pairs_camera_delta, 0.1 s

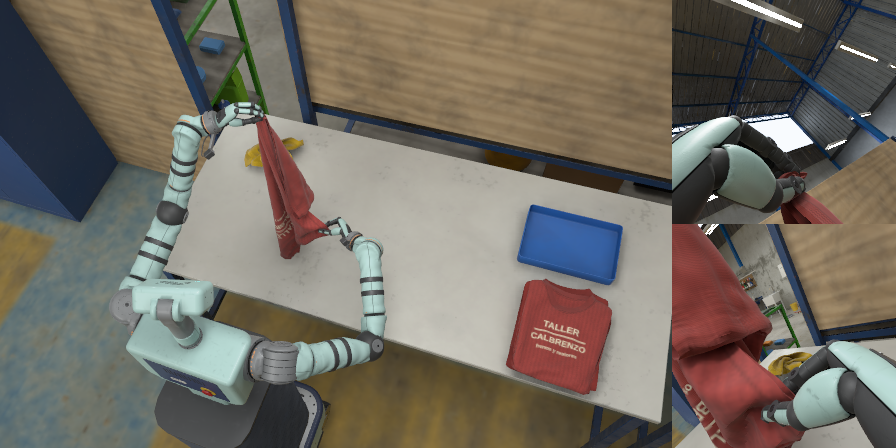R -46 15 2004, -90 11 43, 13 -86 49, 0, tips 13 32 106, 18 42 106, 3 40 106. L -206 -288 1635, 95 4 31, -28 53 80, 0, tips 15 -34 103, 17 -48 105, 4 -46 104. Base. Camera 2877, -9 -50 -86

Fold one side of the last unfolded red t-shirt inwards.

R: position x=+0 y=+0 z=+0 grip=+1 thumb thumb_x=+1 thumb_y=+21 thumb_z=-8 index index_x=-1 index_y=-13 index_z=-6 middle middle_x=+1 middle_y=-6 middle_z=-3 | L: position x=+0 y=+0 z=-1 rotation rx=+0.1 ry=+0.0 rz=+0.0 grip=-1 thumb thumb_x=-1 thumb_y=-11 thumb_z=-4 index index_x=+0 index_y=+11 index_z=-4 middle middle_x=+0 middle_y=+3 middle_z=-2 | base forward=+0 left=+0 turn_left=+0.0
